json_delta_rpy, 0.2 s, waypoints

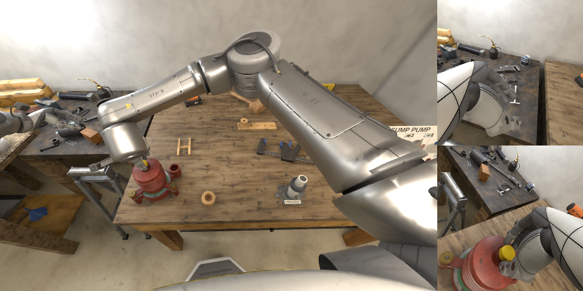R 500 221 208, 0 -1 -100, 94 34 -1, 30, tips 15 28 134, 26 74 135, 7 74 135, -11 44 71. L 717 510 241, 27 -58 -76, -91 -42 0, 31, tips 15 -27 134, 25 -74 135, 7 -74 135, -11 -44 71. Base. Camera 133 -6 690, 65 -9 -76, -14 -99 0

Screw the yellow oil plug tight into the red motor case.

{"right": {"position": {"x": 0.3, "y": 0.4, "z": 0.0}, "rotation": {"roll": 0.6, "pitch": 0.4, "yaw": 26.0}, "thumb": {"thumb_x": 0.3, "thumb_y": 0.0, "thumb_z": 0.0}, "index": {"index_x": 0.0, "index_y": 0.1, "index_z": 0.0}, "middle": {"middle_x": 0.0, "middle_y": 0.1, "middle_z": 0.0}, "ring": {"ring_x": 0.0, "ring_y": 0.3, "ring_z": -0.6}}, "left": {"position": {"x": -0.1, "y": 0.1, "z": -0.1}, "thumb": {"thumb_x": 0.1, "thumb_y": 0.2, "thumb_z": 0.1}, "index": {"index_x": -0.3, "index_y": -0.3, "index_z": 0.0}, "middle": {"middle_x": 0.8, "middle_y": 0.2, "middle_z": 0.1}, "ring": {"ring_x": 0.0, "ring_y": 0.2, "ring_z": -0.6}}, "base": {"forward": -0.1, "left": 0.0, "turn_left": 0.0}}
